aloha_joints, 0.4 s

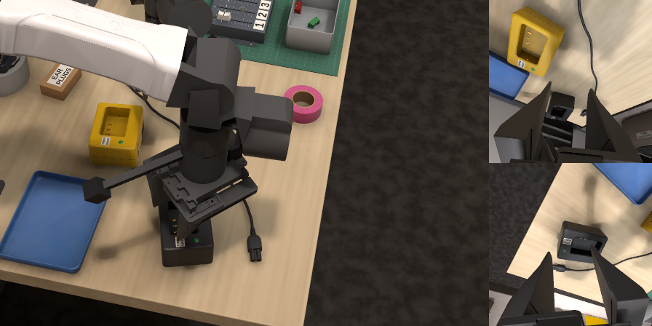R joints 6 16 88 78 84 -40, 362 -281 110, -5 10 -99, -72 69 10, 55. L joints 56 33 64 67 85 -8, 297 -66 108, 8 -26 -96, 90 42 -4, 52. Camera 516 -834 923, -8 63 -77, 98 19 6
[0.979, 0.574, 1.126, 1.176, 1.492, -0.137, 0.70, 0.098, 0.282, 1.542, 1.358, 1.470, -0.705, 0.73]

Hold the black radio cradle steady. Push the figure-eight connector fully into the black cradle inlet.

[1.008, 0.498, 1.265, 1.001, 1.486, -0.495, 0.59, 0.141, 0.381, 1.418, 1.386, 1.440, -0.943, 0.68]
